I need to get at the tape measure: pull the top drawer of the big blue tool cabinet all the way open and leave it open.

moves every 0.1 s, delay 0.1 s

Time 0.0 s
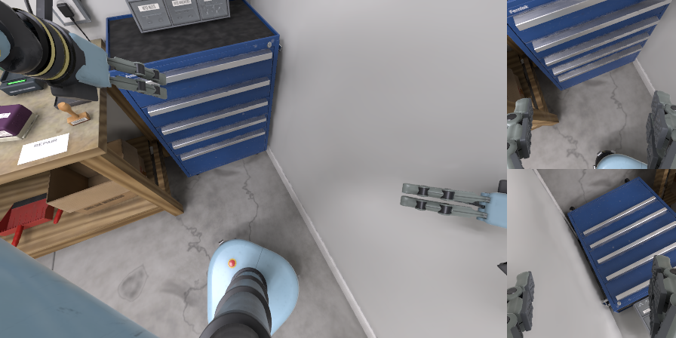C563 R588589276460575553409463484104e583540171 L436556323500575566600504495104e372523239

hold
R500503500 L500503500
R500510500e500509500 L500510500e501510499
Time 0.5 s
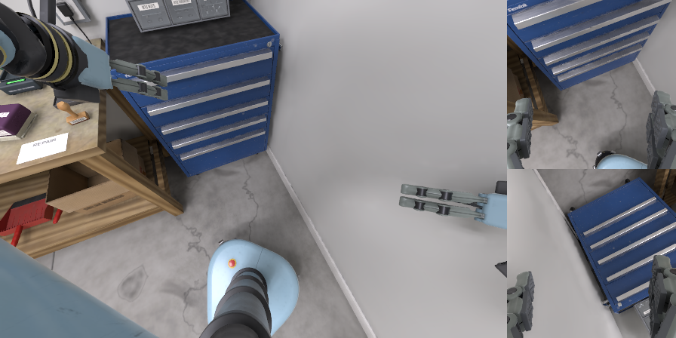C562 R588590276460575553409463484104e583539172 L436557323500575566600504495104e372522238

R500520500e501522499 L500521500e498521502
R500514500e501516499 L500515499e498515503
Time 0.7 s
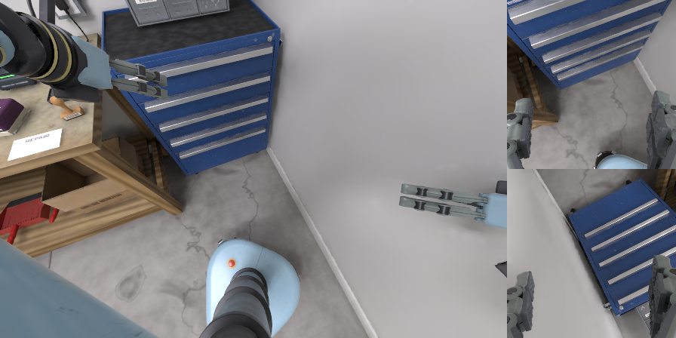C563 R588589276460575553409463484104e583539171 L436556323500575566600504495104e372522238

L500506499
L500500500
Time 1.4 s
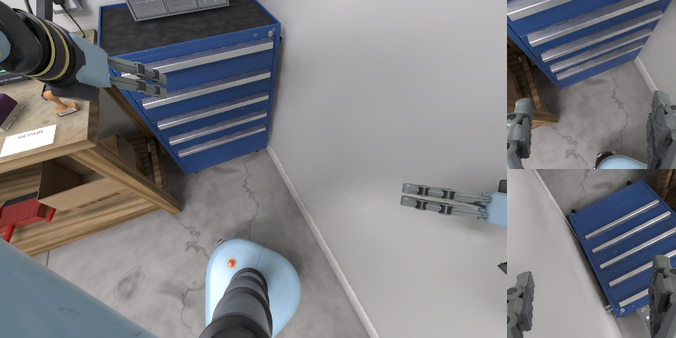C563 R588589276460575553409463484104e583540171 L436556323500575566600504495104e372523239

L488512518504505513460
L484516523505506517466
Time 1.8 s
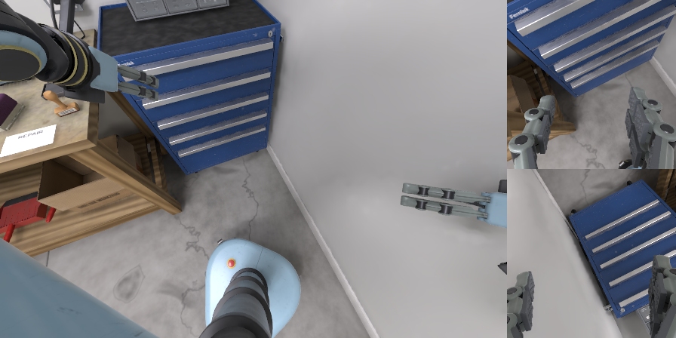C563 R588589276460575553409463484104e583540171 L432560330492571570597520490064e378529236

L481519526506507519500
L480520527506507519500
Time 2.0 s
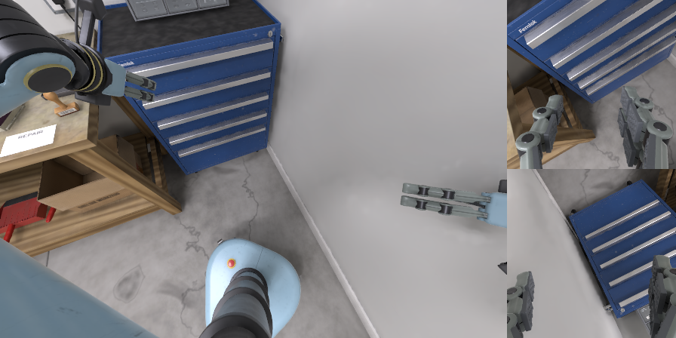C563 R588589276460575553409463484104e583540171 L428564335487568572593533486058e382532235

L480520527506507519500
L480520528506507519500
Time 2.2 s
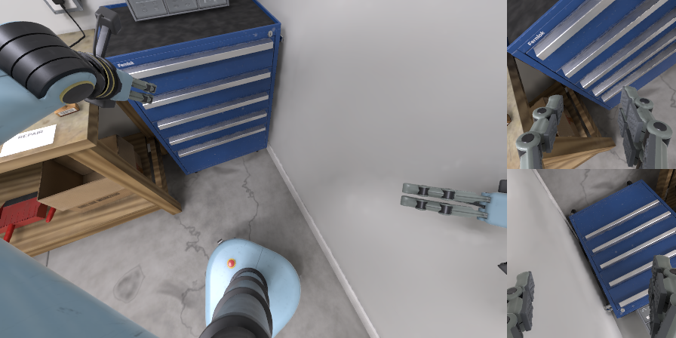C563 R588589276460575553409463484104e583540171 L424568340482563576587546484058e385535235

L481521527506507519500
L481520528506507519500
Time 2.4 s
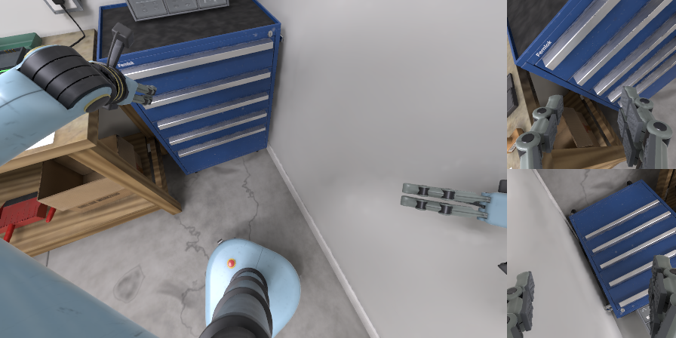C563 R588589276460575553409463484104e583540171 L420572346477557579580557482058e388537235

L481519527506507519500
L481518528506507519500
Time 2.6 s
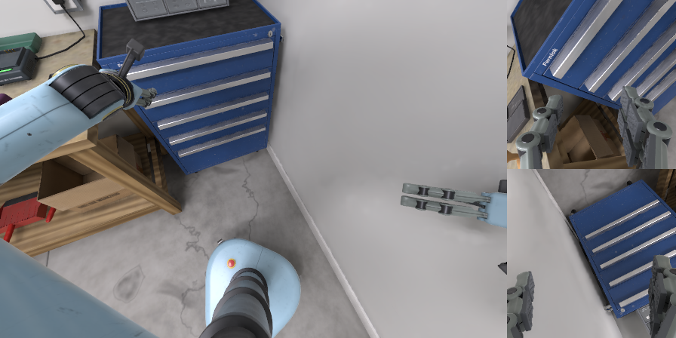C563 R588589276460575553409463484104e583540171 L416577352474550582571568481058e391539237

L482519528506507519500
L482518528505507519500
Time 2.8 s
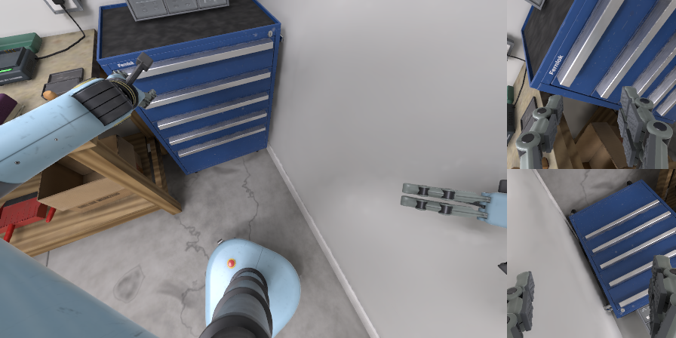C563 R588589276460575553409463484104e583540171 L413580358472543586560577481058e393540239

L483517528505507519500
L484515528505507519500
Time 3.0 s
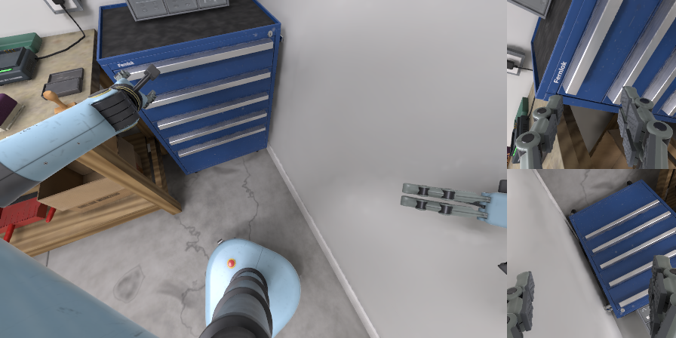C563 R588589276460575553409463484104e583540171 L409584364471536589549585481058e396542242

L485515527506507519500
L486513527505507519500
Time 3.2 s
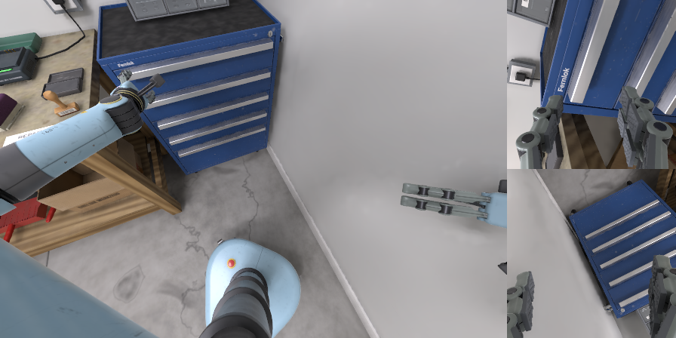C563 R588589276460575553409463484104e583540171 L406587369470529591536592483058e399543246

L488512525505507517500
L490509522504506515500
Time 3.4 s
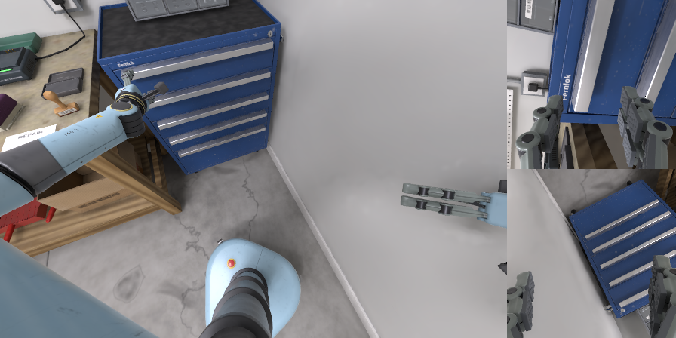C563 R588589276460575553409463484104e583540171 L403590375471521594523596485058e402544251

L492507517503505512500
L495504512502504509500
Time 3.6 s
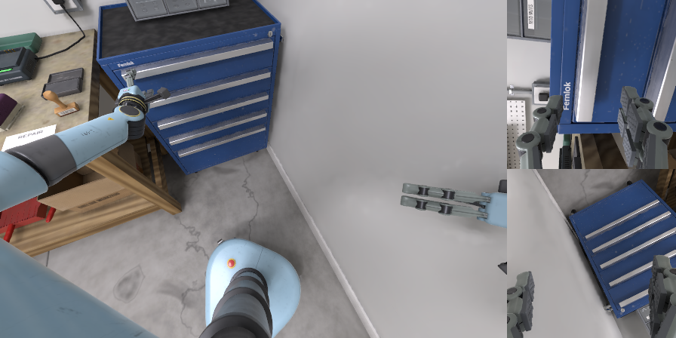C563 R588589276460575553409463484104e583540171 L401592380474515595511599488058e405544257

L497502506501502505500
L499500502
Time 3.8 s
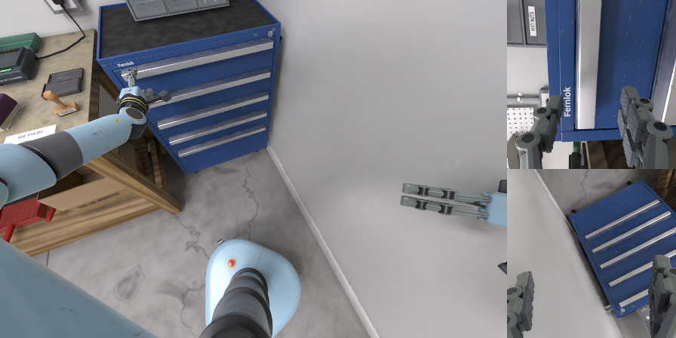C563 R588589276460575553409463484104e583540171 L400593382476511596504599490058e406543260

hold
hold
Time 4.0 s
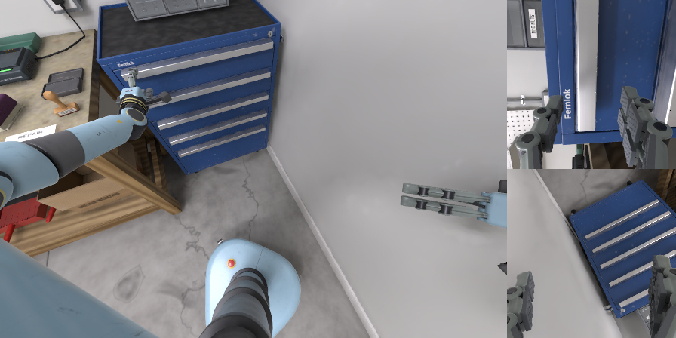C563 R588589276460575553409463484104e583540171 L400593383476510596502599490058e407543261

L498499507
L496498515
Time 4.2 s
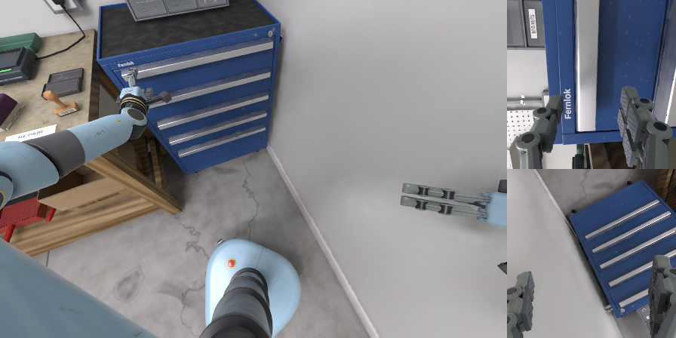C563 R588589276460575553409463484104e583540171 L400593383476510596502599490058e407543261

L495498521
R500500500 L495499521
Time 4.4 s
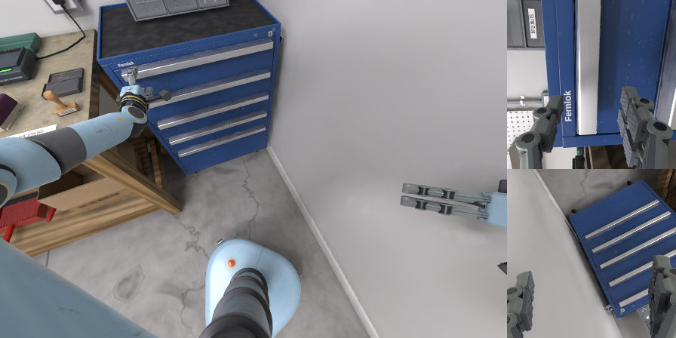C562 R588589276460575553409463484104e583540171 L399593386476510596502599490058e407543264

L495500519
L495500516
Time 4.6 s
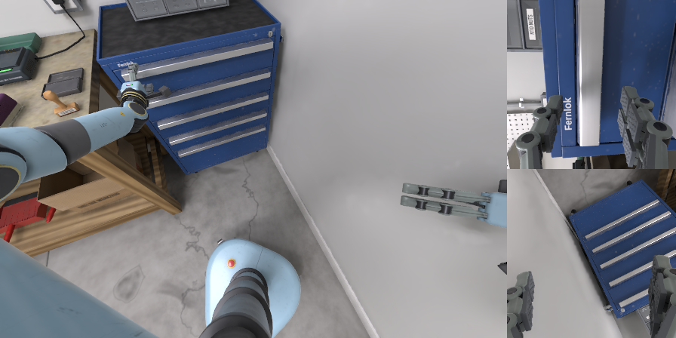C563 R588589276460575553409463484104e583540171 L398593390476510597502599490058e409542269

L497501511
L498501507
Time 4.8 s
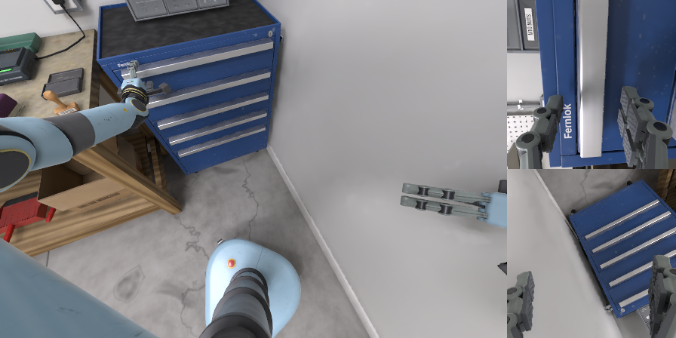C563 R588589276460575553409463484104e583540171 L397593393476510597502599490058e411541273

L499501503
hold
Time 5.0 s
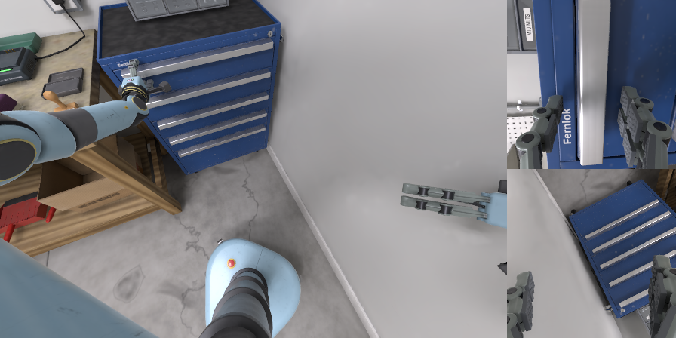C563 R588589276460575553409463484104e583540171 L397593395476510597503599490058e412540275

L500499500
L500499500500500500460
L500499500500500500460
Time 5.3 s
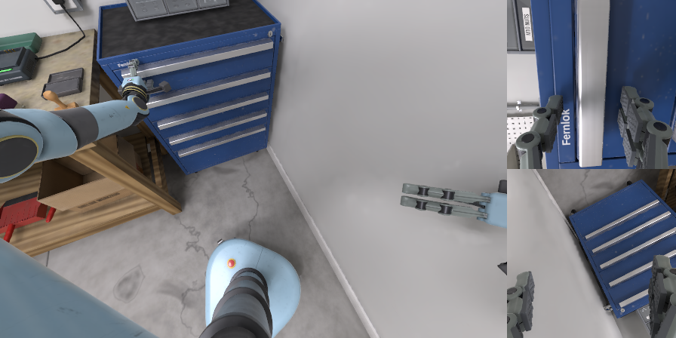C563 R588589276460575553409463484104e583540171 L397593395476510596502599490058e412540276

L500500500500500500460
L500500500500500500460
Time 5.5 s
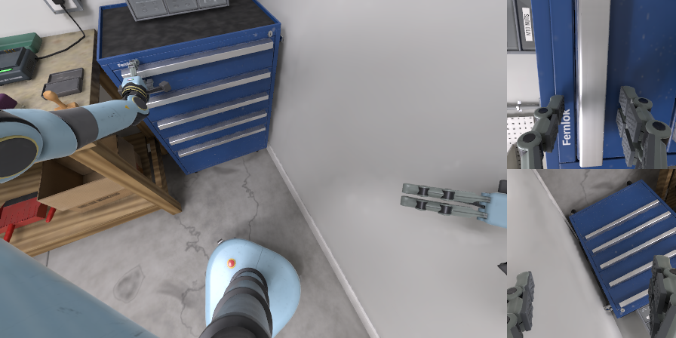C563 R588589276460575553409463484104e583540171 L397593395476510596502599490051e412540276

L500500500500500500461
hold
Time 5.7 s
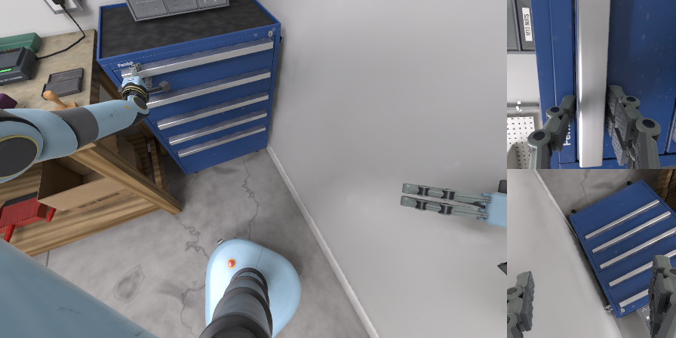C563 R588589276460575553409463484104e583540171 L397593396476510597502599490026e412540276

hold
hold
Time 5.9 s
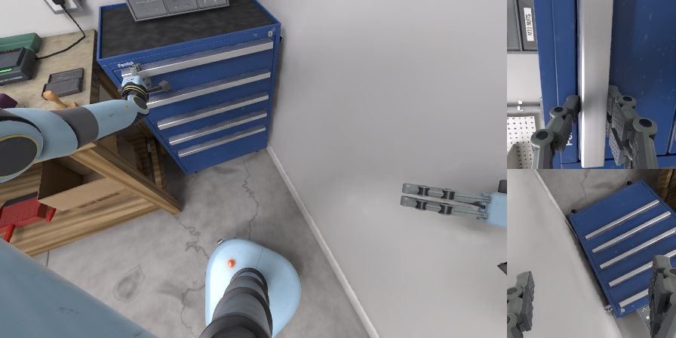C563 R588589276460575553409463484104e583540171 L397592396476510597502600491024e412540276

hold
hold
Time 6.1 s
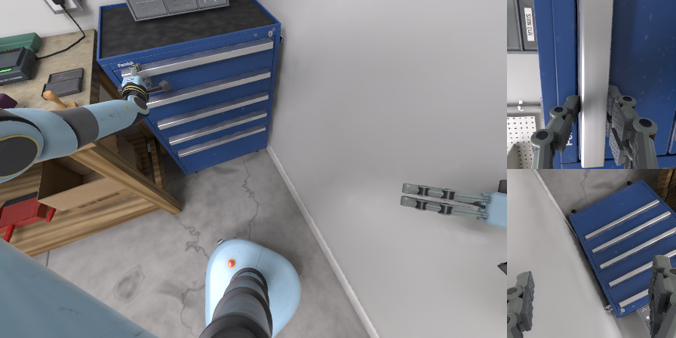C563 R588589276460575553409463484104e583540171 L397592396476509597502600491024e412540276

L501502497
L503502493
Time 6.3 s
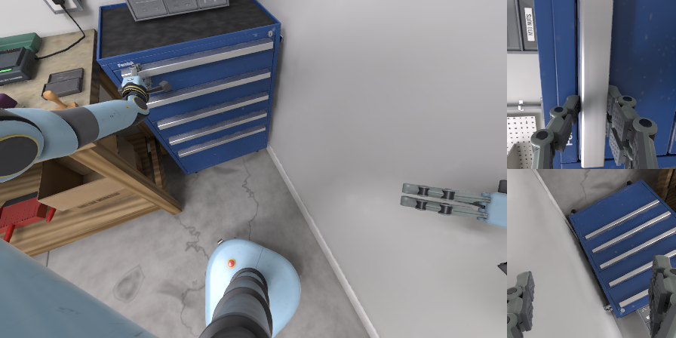C563 R588589276460575553409463484104e583540171 L397592396476509597502600491024e412540276

L505501487
L509501479
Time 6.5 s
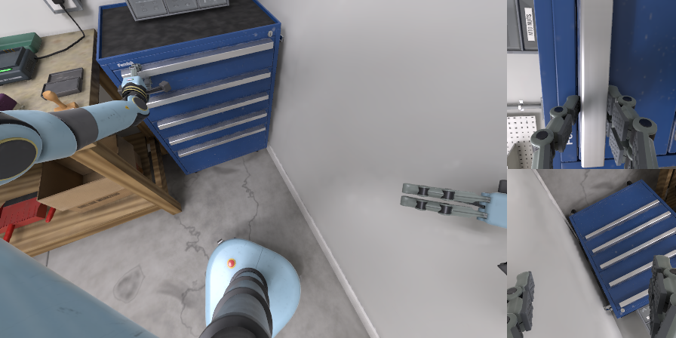C563 R588589276460575553409463484104e583540171 L397592395476509597502600491024e412540275

L513501469
L517501459
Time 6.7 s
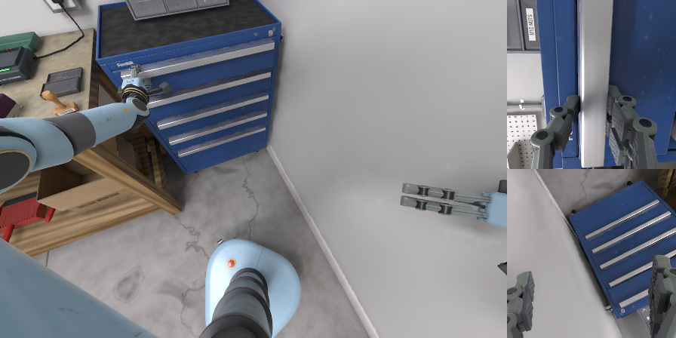C563 R588589276460575553409463484104e584540170 L398592391475509596502600491024e411541271

L520501453
L521501450500500500500
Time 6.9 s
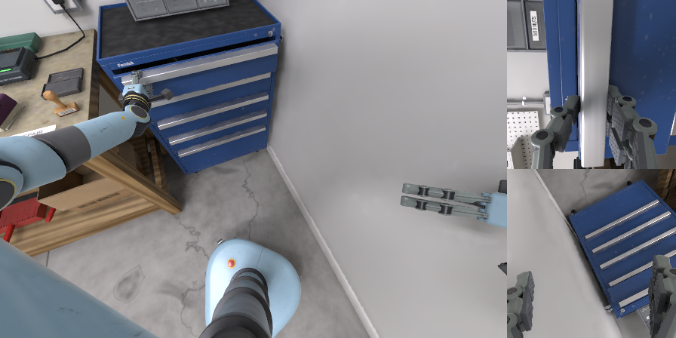C563 R588589276460575553409463484104e583540171 L402592383475509596502600491024e408543264

L523501447
L524501445
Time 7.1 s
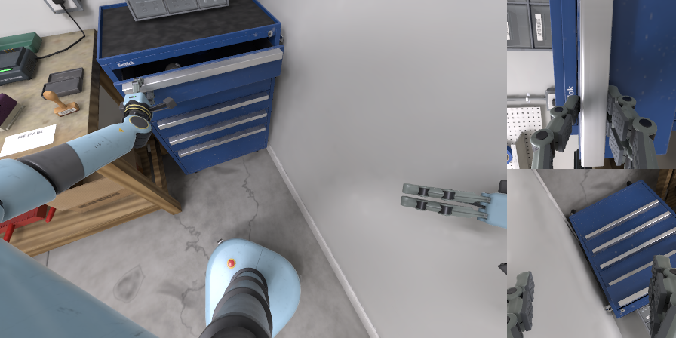C563 R588589276460575553409463484104e584540171 L406592373475508596502600492023e407545254

L524501443
L524501444
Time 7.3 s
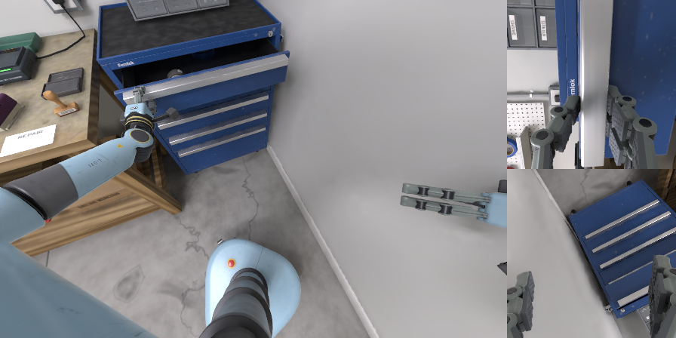C563 R588589276460575553409463484104e583540171 L410592362475508596502600492023e406546244

L524501445
L524500445
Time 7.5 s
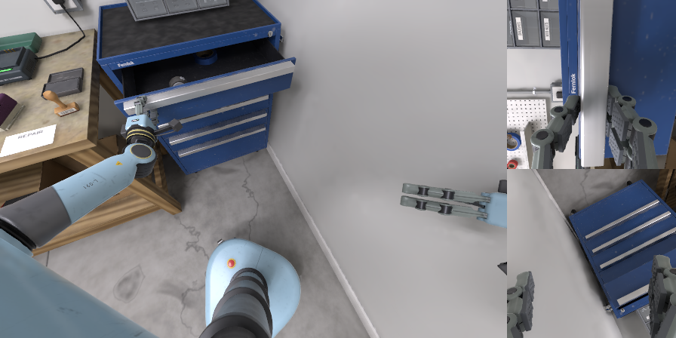C563 R588589276460575553409463484104e583540171 L414592351475508596502600492023e407546234

L524500445
L524500445
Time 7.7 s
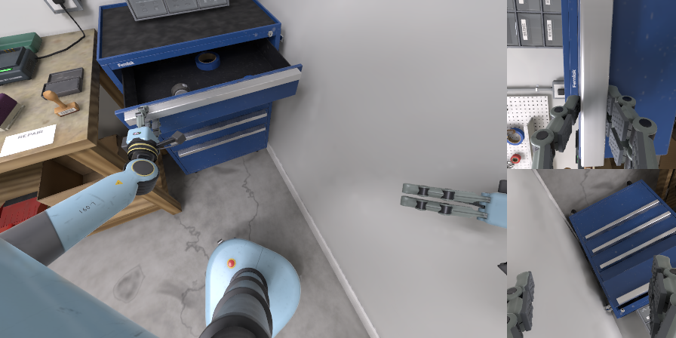C563 R588589276460575553409463484104e584540171 L419592340475508596502600492023e409545224

L523500448499501500500
L521499452
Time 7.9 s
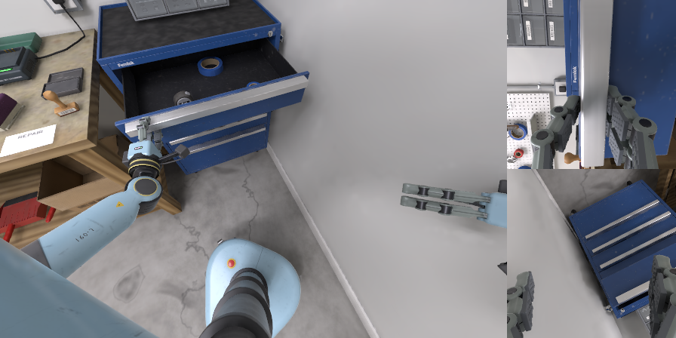C563 R588589276460575553409463484104e583540171 L423592329475508596502600493023e412544215

L518499459
L515499466499500500500
